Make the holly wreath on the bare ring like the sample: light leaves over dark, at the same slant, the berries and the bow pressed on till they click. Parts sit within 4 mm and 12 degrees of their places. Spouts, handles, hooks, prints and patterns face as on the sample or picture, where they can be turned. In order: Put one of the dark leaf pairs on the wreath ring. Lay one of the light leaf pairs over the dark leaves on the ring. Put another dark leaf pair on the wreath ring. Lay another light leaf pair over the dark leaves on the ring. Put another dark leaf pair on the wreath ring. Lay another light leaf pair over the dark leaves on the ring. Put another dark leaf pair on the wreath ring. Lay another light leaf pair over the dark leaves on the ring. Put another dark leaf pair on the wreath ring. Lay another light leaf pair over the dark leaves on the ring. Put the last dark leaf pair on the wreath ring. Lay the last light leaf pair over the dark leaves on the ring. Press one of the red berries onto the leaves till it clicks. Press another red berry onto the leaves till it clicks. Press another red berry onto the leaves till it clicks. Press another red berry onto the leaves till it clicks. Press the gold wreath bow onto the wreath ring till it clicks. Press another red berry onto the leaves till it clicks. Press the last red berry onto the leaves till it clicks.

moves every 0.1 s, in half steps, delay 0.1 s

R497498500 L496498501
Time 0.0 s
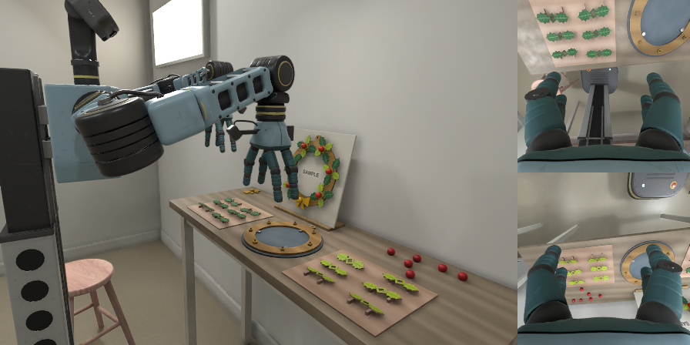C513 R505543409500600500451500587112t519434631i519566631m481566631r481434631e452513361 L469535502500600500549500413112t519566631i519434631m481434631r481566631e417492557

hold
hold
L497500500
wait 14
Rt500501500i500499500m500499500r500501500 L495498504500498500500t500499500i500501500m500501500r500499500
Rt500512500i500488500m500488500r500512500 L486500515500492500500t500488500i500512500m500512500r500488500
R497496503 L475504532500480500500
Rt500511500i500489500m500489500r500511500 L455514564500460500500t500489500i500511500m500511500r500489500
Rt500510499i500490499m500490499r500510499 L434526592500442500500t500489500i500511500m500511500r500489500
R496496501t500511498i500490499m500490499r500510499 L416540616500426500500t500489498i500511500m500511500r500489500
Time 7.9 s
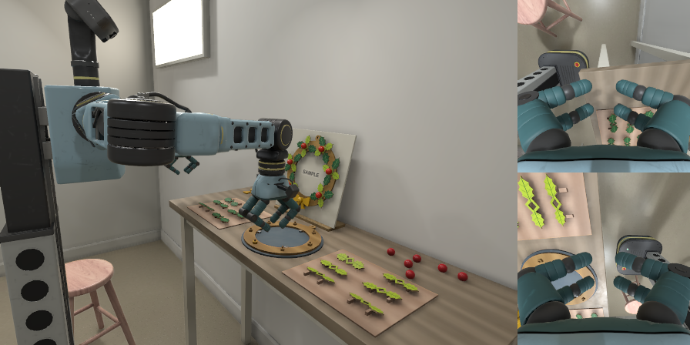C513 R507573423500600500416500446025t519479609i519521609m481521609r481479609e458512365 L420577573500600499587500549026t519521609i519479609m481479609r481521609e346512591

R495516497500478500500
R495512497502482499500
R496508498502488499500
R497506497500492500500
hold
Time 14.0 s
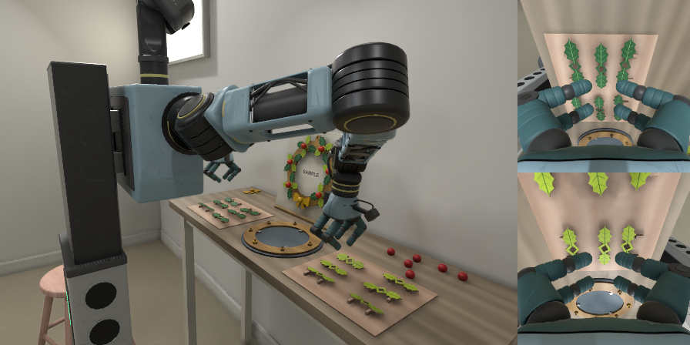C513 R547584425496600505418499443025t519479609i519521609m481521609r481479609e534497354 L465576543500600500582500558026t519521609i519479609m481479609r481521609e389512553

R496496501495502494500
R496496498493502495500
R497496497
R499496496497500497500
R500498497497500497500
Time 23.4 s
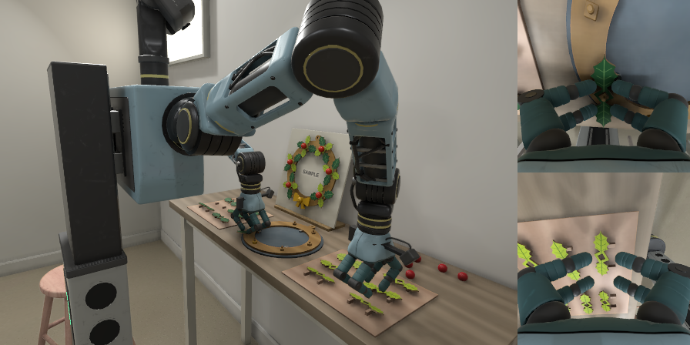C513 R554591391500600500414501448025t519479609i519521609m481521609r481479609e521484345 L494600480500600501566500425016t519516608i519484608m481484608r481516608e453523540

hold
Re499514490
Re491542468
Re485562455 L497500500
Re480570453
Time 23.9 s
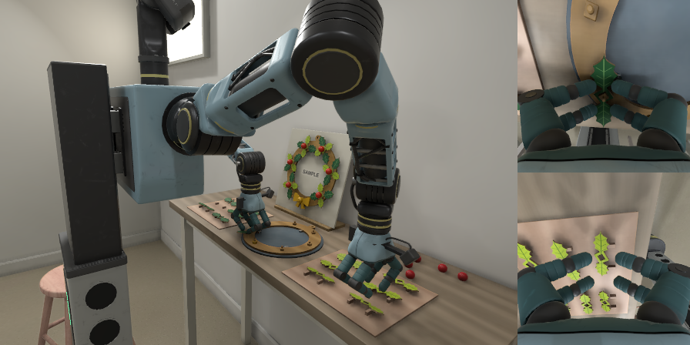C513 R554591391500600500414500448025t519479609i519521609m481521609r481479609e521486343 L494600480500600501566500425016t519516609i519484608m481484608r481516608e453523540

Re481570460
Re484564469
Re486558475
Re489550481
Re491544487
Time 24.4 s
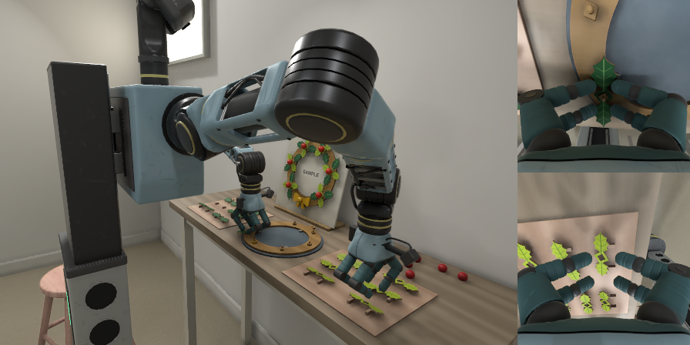C513 R554591391500600501414500449025t519479609i519521609m481521609r481479609e516498335 L494600480500600501566500425016t519516609i519484609m481484608r481516608e453523540

Re490540485
R498498501e491536487
Re493534492
Re495530494
Re493530495 Le500504500
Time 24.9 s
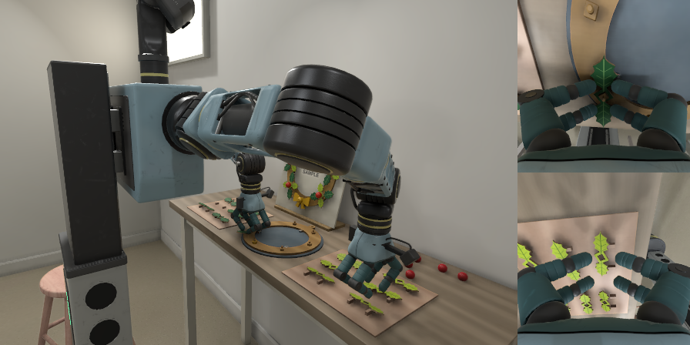C513 R554591391500600500414500448025t519479609i519521609m481521609r481479609e514506333 L494600480500600501566500425016t519516609i519484609m481484608r481516608e453523540

Re492530494 Le500500500
Re493530495 Le502496499
Re493530495 Le503496497
Re493530495 Le502498499
Re493526498
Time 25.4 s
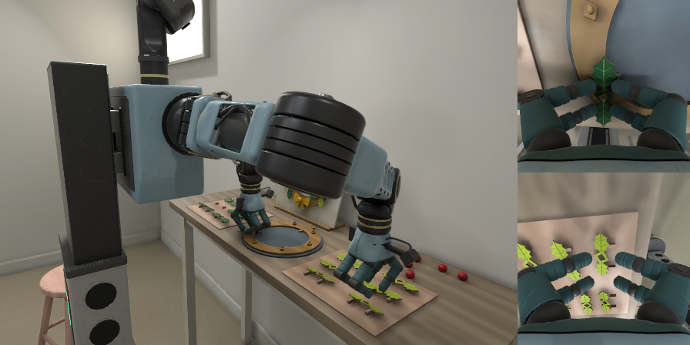C513 R554591391500600500414500448025t519479609i519521609m481521609r481479609e512512331 L494600480501600501566500425016t519516609i519484609m481484608r481516608e453523540

hold
hold
hold
hold
R497496500 Lr500497498
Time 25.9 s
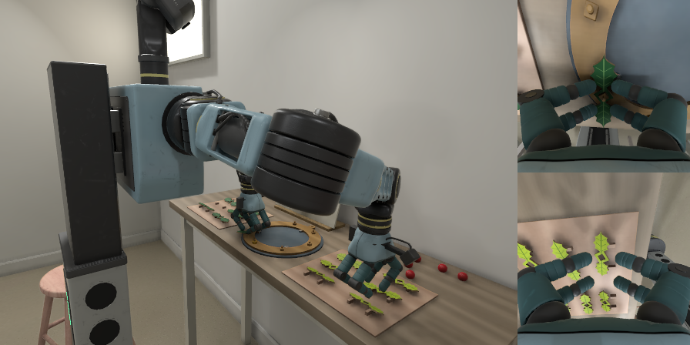C513 R554591391500600500414500448025t519479609i519521609m481521609r481479609e511515331 L494600480500600501566500425016t519516609i519484609m481484608r481516608e453523540

R498486501 Lt500499499i500501499m500502499r500499499
R501474504500498500500 Lt500501500i500499500m500499500r500501500
R508472512500494500500 Lt500503500i500497500m500497500r500503500
R516478518500488500500 L498496501t500505500i500495500m500495500r500505500
R525490526500482500500 L495482504501498502500
R535496534500476500500 L491462511501492502500t500503500
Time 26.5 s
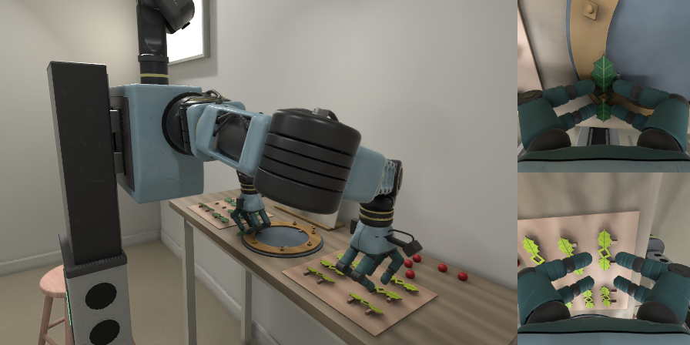C513 R556588392500600500416500446025t519479609i519521609m481521609r481479609e512515331 L494600480500600501566500425021t519519609i519481609m481482608r481518608e453523540

R540498540500474500500 L475440530503478503500m500498501r500501501
R540500540500472500500 L457428551505460506500
R534512536499476498500 L432442580506436510500
R528526529499480498500 L414464605509416513500
R517534520502486499500 L401484624509402516500i500500501
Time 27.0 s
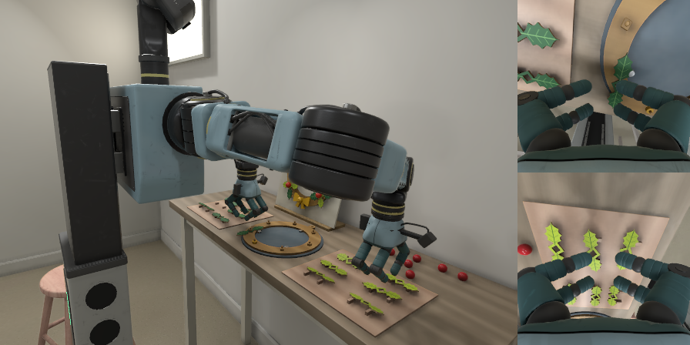C513 R564588399499600500426500432025t519479609i519521609m481521609r481479609e522514338 L489589487498600503578504438027t519521609i519479609m481478609r481521609e447518546

R511532512502492499500 L393494630507396520500e358484550
R502524506 L392498634506392522500
R501516502 L390500633503392521500
L392502632500394521500
R497502500 L395504626496400520500
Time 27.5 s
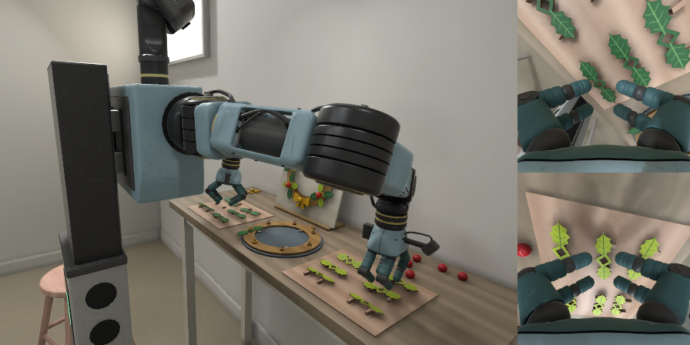C513 R566594402500600500431500428025t519479609i519521609m481521609r481479609e526514341 L469587512484599500599516503027t519521609i519479609m481478609r481521609e418515556

L406518611495412518500
L424532593496426514500
L446538563498448510500
L468536539500468506500
L482526519
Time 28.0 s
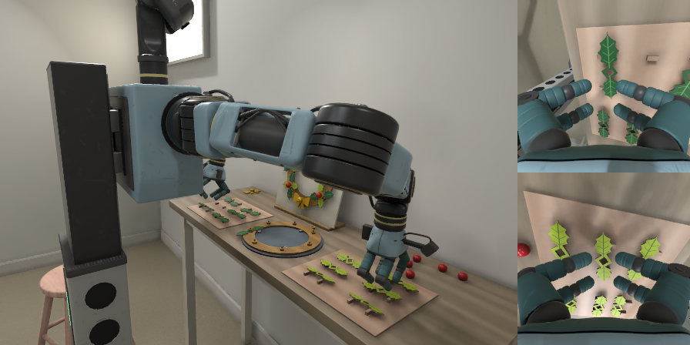C513 R566594402500600500431500428025t519479609i519521609m481521609r481479609e526514342 L452591533478596485578527556027t519522609i519479609m481478609r481521609e393515554

L491518508
hold
hold
L500500500500500500500
hold
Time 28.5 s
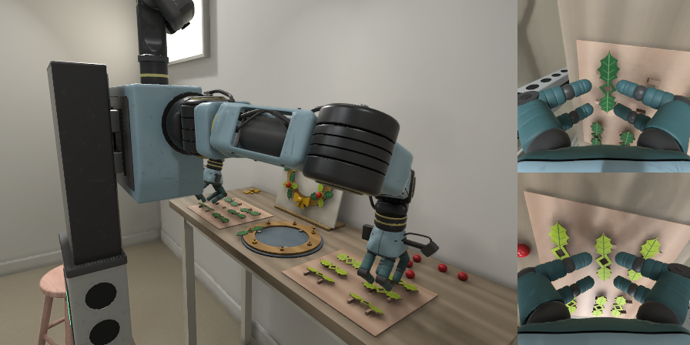C513 R566594402500600500431500428025t519479609i519521609m481521609r481479609e526514342 L450595536477596484574528561027t519521609i519479609m481478609r481521609e391516554

hold
hold
hold
R497504500
R496510501
R496520501
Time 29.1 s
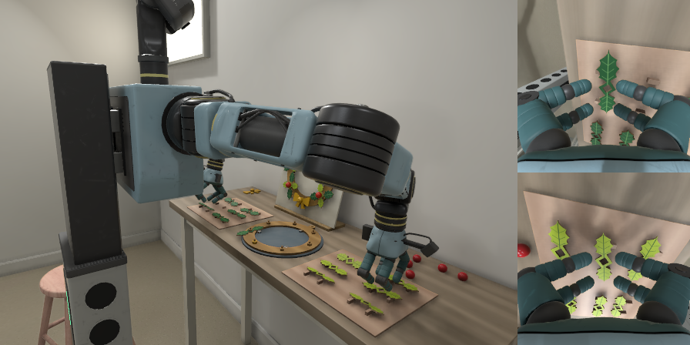C513 R566595402500600500431500428025t519479609i519521609m481521609r481479609e526514342 L450595536477596484574528561027t519521609i519479609m481478609r481521609e391516554

R496526501
R498524501
R498518501
R500510500
hold
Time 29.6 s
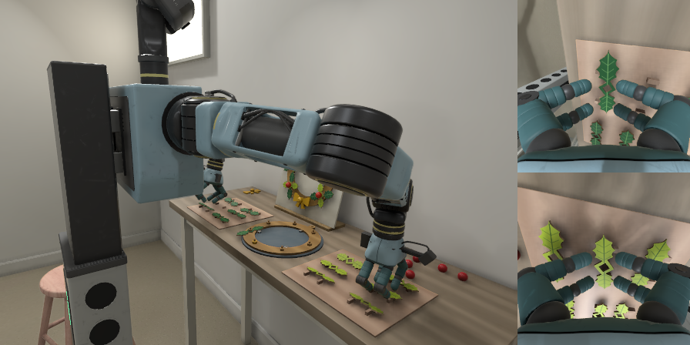C513 R566599402500600500431500428025t519479609i519521609m481521609r481479609e527515343 L451595536477596484574528561027t519522609i519479609m481478609r481521609e391516554

R499502498
R497500500500498500500
hold
hold
hold
R499500498t500505500i500495500m500495500r500505500
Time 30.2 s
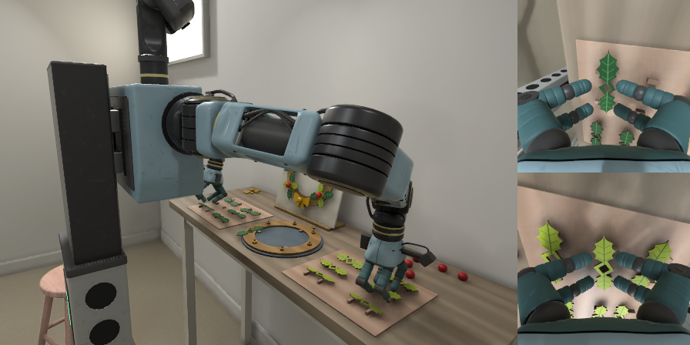C513 R566600402500600500431500427025t519479609i519521609m481521609r481479609e527515343 L450595536477596484574528561027t519521609i519479609m481478609r481521609e391516554

hold
R499502498t500505500i500499500m500495500r500505500
Rt500505500i500501499m500495500r500505500
Rt500505500i500501499m500500499r500500499
Rt500501499i500496498m500498498r500502498
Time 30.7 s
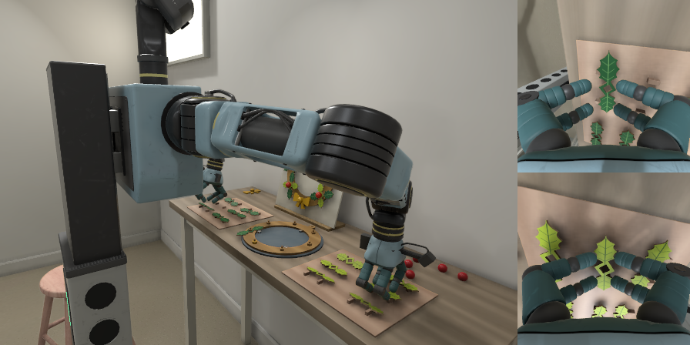C513 R566600402500600500431500427018t519486609i519520610m481517610r481484609e527515343 L450595536477596484574528561027t519522609i519479609m481478609r481521609e391516554

R499498498t500501498i500493497m500495497r500504497
R499490498t500500498
R497474503500498500500
R494458508499492498500
R476440524500474500500i500498499m500497499r500503499
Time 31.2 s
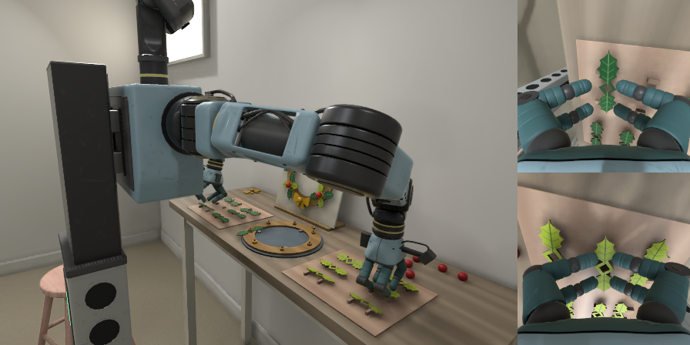C513 R566598402500600500432500427015t519486608i519517608m481515608r481485608e527515343 L451595536477596484574528561027t519521609i519479609m481478609r481521609e391516554

R456432541500452500500
R435444565500424500500i500498499
R418466585500402500500m500497498r500504498e532488533 Le501502502
R405486599500386500500e547488554
R399496607500378500500e556486570
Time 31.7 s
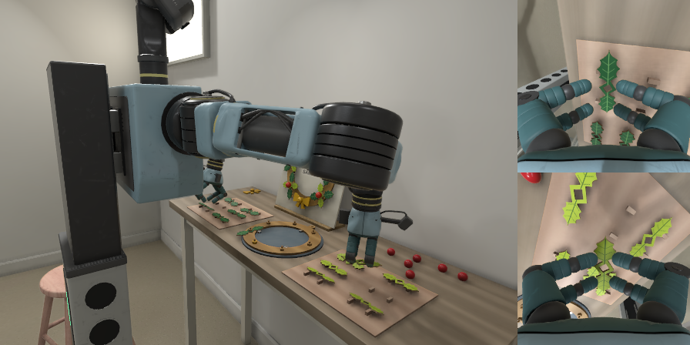C513 R556587414501600500469500405015t519486608i519517608m481515609r481484609e528513344 L450595536477596484574528561027t519522609i519479609m481478609r481521609e391516554

R395500608500374503500e559486586
R392500608500374503500
R392500608500374503500
R392500608501374502500
R393500609501374502500
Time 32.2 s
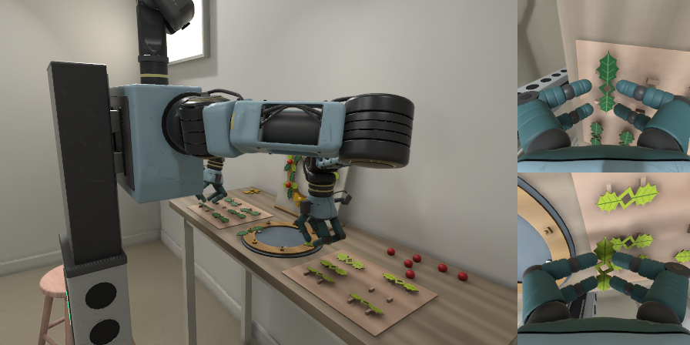C513 R535587436501600499552499415015t519486608i519517608m481515609r481484609e540511361 L450595536477596484574528561027t519521609i519479609m481478609r481521609e391516554

R393500609501374502500e534490645
R393500609501374502500
R393500609501374504500
R393500609501374504500
R393500609501376504500
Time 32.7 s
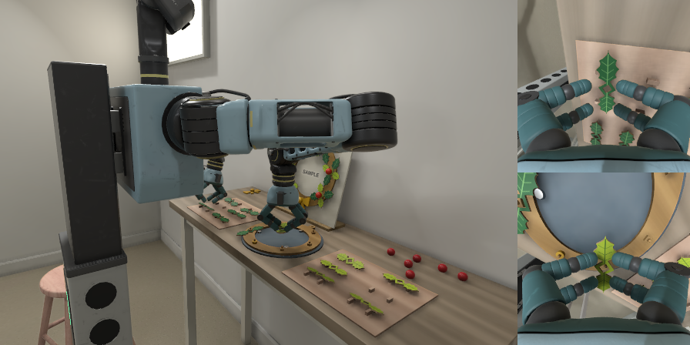C513 R515587458501600499599499486015t519486608i519517608m481515609r481484609e547509390 L450595536477596484574528561027t519522609i519479609m481478609r481521609e391516554

R398502602503382503500r500504497
R407506594503392503500
R426520573501414502500
R447534552503438500500
R470540529503466500500
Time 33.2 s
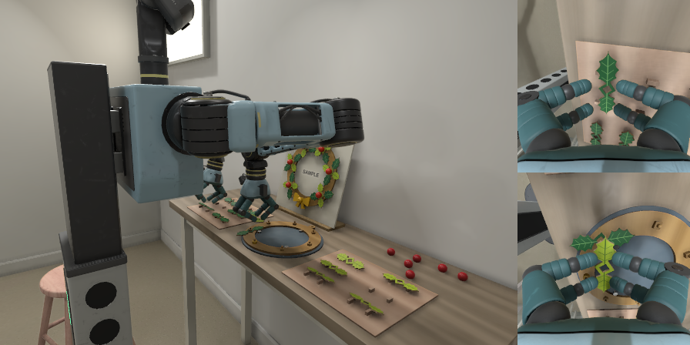C513 R497589477501600498582500557015t519486608i519517608m481515609r481485608e541511418 L450595536477596484574528561027t519521609i519479609m481478609r481521609e391516554

R486536512
R497526503
R499516498501498502500
R499508498
hold
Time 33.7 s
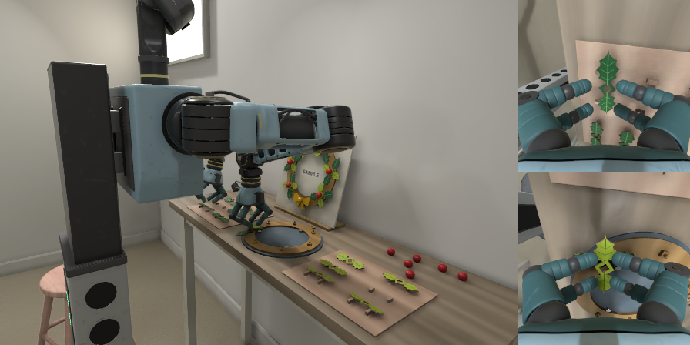C513 R494595480500600499575500566015t519486608i519517608m481515609r481485608e539515423 L450595536477596483574528561027t519521609i519479609m481478609r481521609e391516554

hold
hold
Rm500496497
hold
R500500497
R502500496i500498500
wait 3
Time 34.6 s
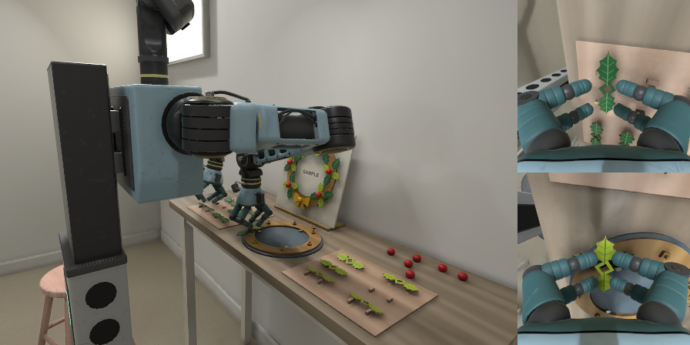C513 R494595480500600500575500566015t519486608i519517609m481515609r481485608e539515423 L450595536477596483574528561027t519521609i519479609m481478609r481521609e391516554

Ri500498499
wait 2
R499502498503498500500 L500504497498500504500
R496504498504496502500 L500510497495500507500e519496507
R496510498504494502500e500498500 L500520497495500507500
R497514497 L500524497497500505500
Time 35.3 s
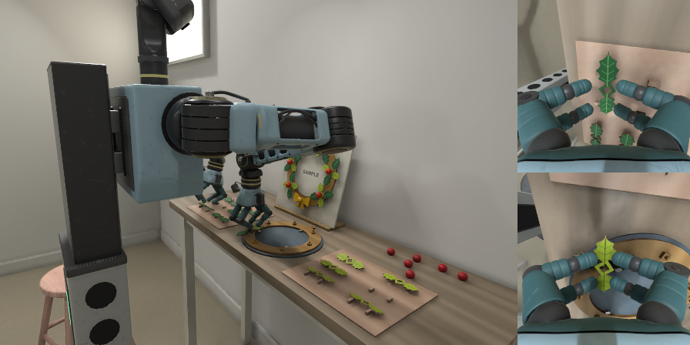C513 R494596480500600501574500567015t519486608i519517609m481515609r481485608e539516423 L450596536475595482574531560027t519521609i519479609m481478609r481521609e392517554

R499514498 L499524498
R499512498 L500520497
hold
hold
hold
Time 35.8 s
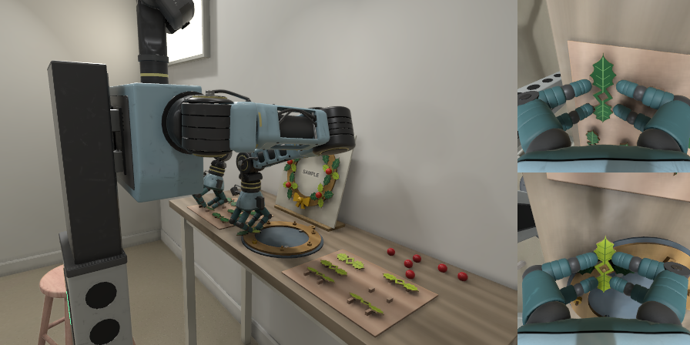C513 R494598480499600501573499568015t519486608i519517609m481515609r481485608e539516423 L450600536473594481573533560027t519522609i519479609m481478609r481520609e396516555

Lr500502501
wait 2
R500500497i500499499m500498499r500502499 L497502497t500496501i500505500m500505500r500496501
R500502497t500499500i500499500m500499500r500499500 L499504496
R500500497t500498500i500502500m500502500r500498500 Lt500495501i500505500m500505500r500496501
R500496497t500495500i500505500m500505500r500495500 Lt500495500m500505500r500496501
R502480496t500495500r500496500 Lt500501500i500500499m500500499r500496501
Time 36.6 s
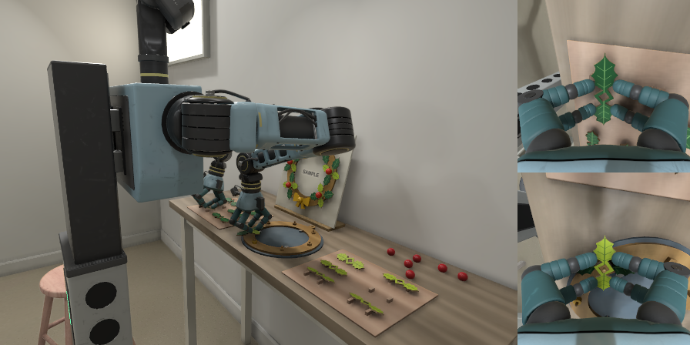C513 R494599480499600501573499568017t519485608i519517609m481516609r481484608e539516423 L450600536474595481573532560019t519517609i519482610m481483609r481517609e396517555

R505462493i500503500m500504500 Lr500495501
R514442483500502500500t500497501r500498501 L497502497m500499500r500495500
R526434469 L497500497r500495500
R541446453500504500500m500501500 L497496497r500495500
R554468440500506500500 L499492496t500499499i500502499m500503498r500498498
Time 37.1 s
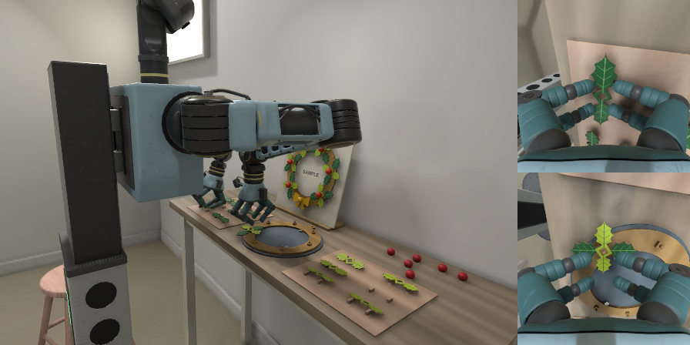C513 R497590477499600502574499568026t519479609i519521609m481520609r481480609e541512419 L450600536474595481573532560020t519518609i519482609m481481610r481513610e396517555

R564486431499506498500 L499490496t500497499i500505498m500505497r500496497
R569496427499506498500 L500486497
R570498425499506498500 L505474496t500498499
R570500425497508500500 L511458491500496497500r500496497
R570500425 L533440477503488495500
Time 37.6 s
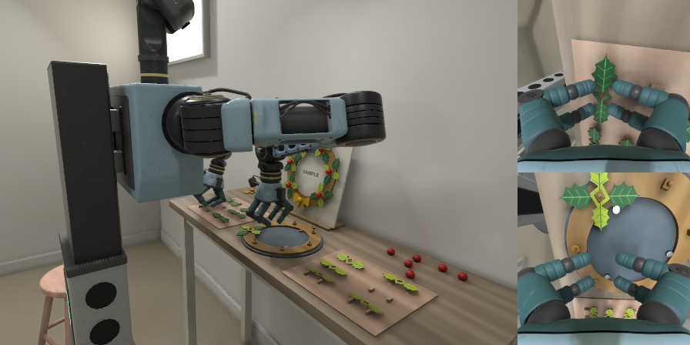C513 R510587464500600502576499564026t519479609i519521609m481521609r481479609e546508402 L451597536474595481573532560017t519517608i519484608m481481609r481513610e395516555

R569500424497508500500 L558432457506480492500
R569500424 L592446435509468489500
R570500425499506498500 L619468414512458487500
R570500425499506498500 L638486403517450486500
R570500425499508498500 L647496395518448484500
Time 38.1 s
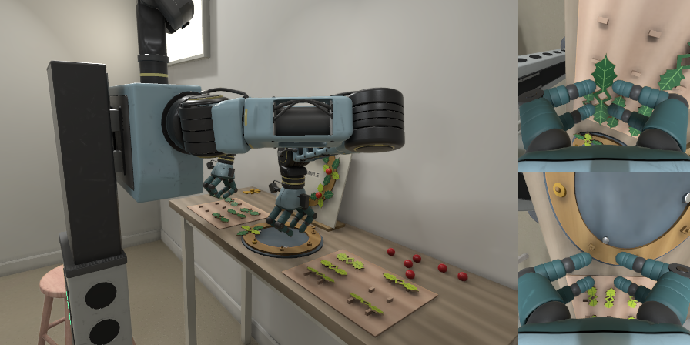C513 R524587449500600501579499561026t519479609i519521609m481521609r481479609e546508381 L466587525483597483562524574017t519517608i519484608m481481609r481513609e402514556

R570498425 L650498392521446484500e663504485
R569498427499506498500e470500414 L651500390521446484500e672500466
R567500428499506498500e468500424 L643500396521448487500e665502452
R563502432497506500500 L630504405519454489500e653504438
R556514440497506500500 L603518426516464491500
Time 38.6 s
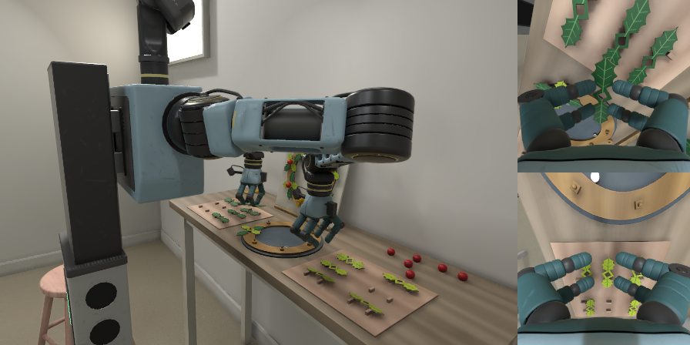C513 R538587434500600501582499557026t519479609i519521609m481521609r481479609e540509362 L496587504496600494533507594017t519517608i519484608m481481609r481513609e434515552

R544524451 L573534447512474492500
R529532467499504498500 L540540470506484495500
R517530480 L518538487
R506524492 L505528496
R500516497 L500518500
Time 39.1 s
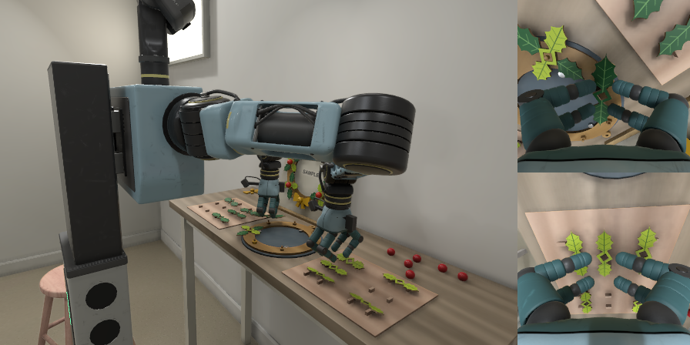C513 R546592425500600500583500555026t519479609i519521609m481521609r481479609e536511354 L508593495499600500518500598017t519517608i519484608m481481609r481513609e451518543

hold
R497502500 L497504500
hold
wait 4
R495498504
hold
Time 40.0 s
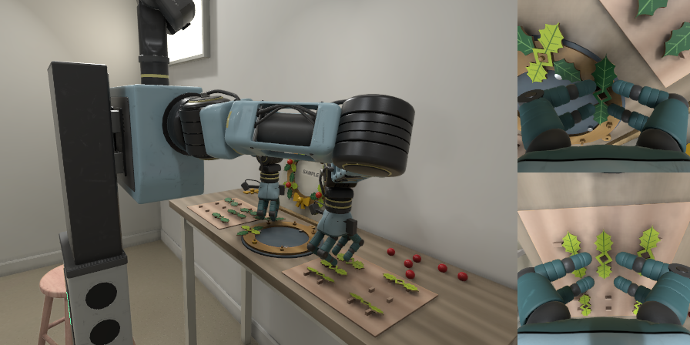C513 R546594425500600500584500555026t519479609i519521609m481521609r481479609e536511354 L508595495500600500518500598017t519517608i519484608m481481609r481513609e451519542

hold
hold
hold
R497504500 L497502503501492502500
R497512500 L495506504500486503500
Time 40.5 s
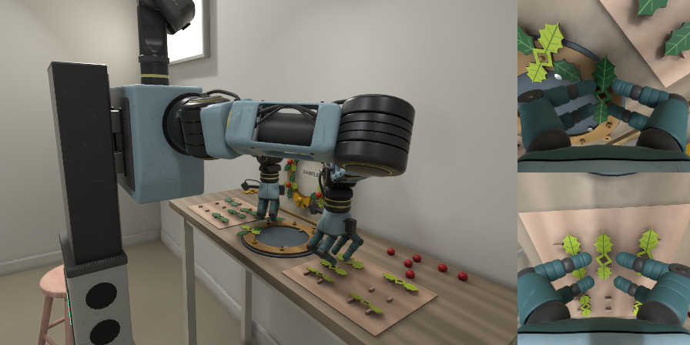C513 R546594426500600500584500555026t519479609i519521609m481521609r481479609e537511355 L508595495500600500518500598017t519517608i519484608m481481609r481513609e451519542

R497522500 L495514504500484503500
R497528500 L497520503
R498526501 L498522501
R498520501 L498518501
hold
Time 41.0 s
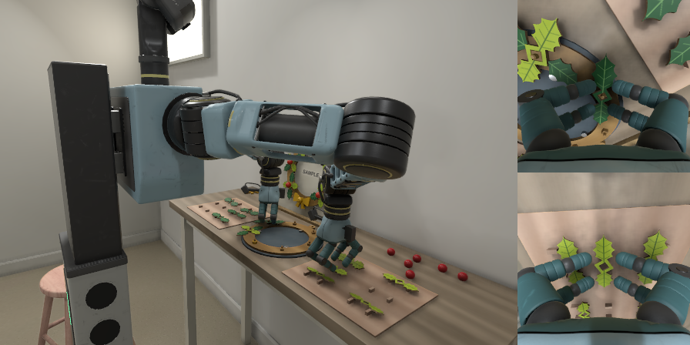C513 R546598426500600500584500555026t519479609i519521609m481521609r481479609e537512356 L508598496498600500511500599016t519516608i519485608m481481609r481513609e452521542

R497504500 L497504500i500501499
hold
L497500500
hold
hold
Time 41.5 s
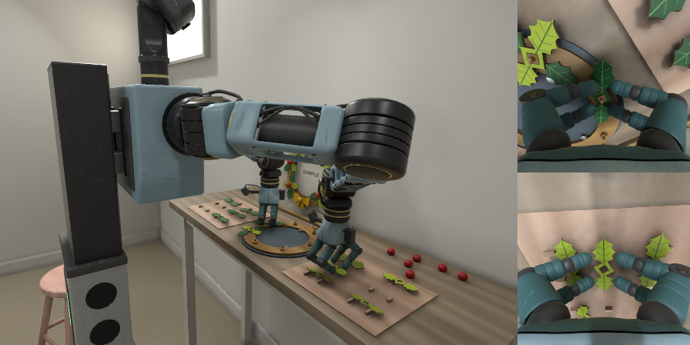C513 R546600426500600500584500555026t519479609i519521609m481521609r481479609e538513356 L508599496499600500511500599013t519516607i519486607m481482609r481513609e452522542

hold
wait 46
R498500501t500505500i500495500m500495500r500505500 Li500499500
Lt500502501i500497501m500502499r500500499
R498502501t500505500i500495500r500505500 Lt500504502i500494502m500499500r500505500
R498502501t500505500i500495500m500495500r500505500 L497496500t500506502i500493502m500497500r500509500
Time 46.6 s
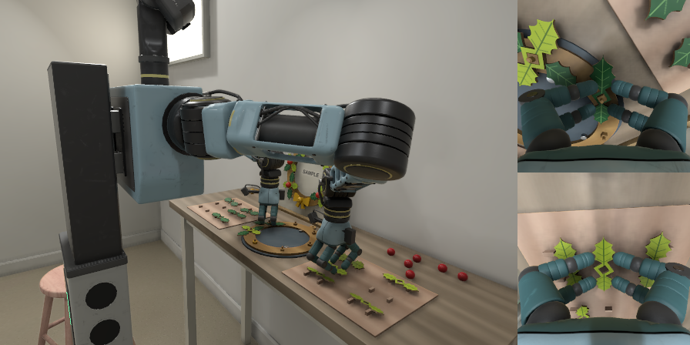C513 R546600426500600500584500555019t519483609i519518609m481518609r481483609e538513357 L508599496499600500511500599015t519516608i519485607m481482609r481513609e452522542

Rt500500499i500499499m500499499r500501499 L497482503i500494502
R498500501t500502498i500497498m500497498r500503498 L494464505500502500500i500495502
R498496501i500496497m500497497r500504497 L487440519503508500500t500501500i500498501
R497490500m500497498 L476428534504516499500
R494474502r500503499 L465440554507526499500
